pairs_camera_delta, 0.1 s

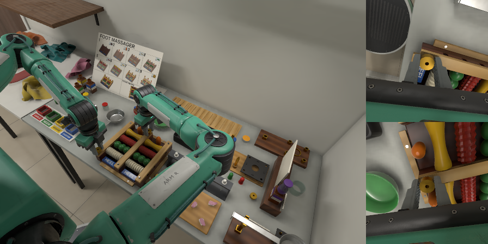R -155 40 927, -7 68 73, -59 56 -58, 26. L -351 113 840, -6 69 72, 41 -64 64, 24. Base. Camera 780, 6 -68 -73

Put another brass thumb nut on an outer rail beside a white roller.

R: position x=+0 y=+2 z=+2 rotation rx=-0.1 ry=-0.1 rz=-0.1 grip=-26 | L: position x=-1 y=+1 z=+1 rotation rx=+0.0 ry=-0.4 rz=-0.4 grip=+11 | base forward=+0 left=+0 turn_left=+0.0
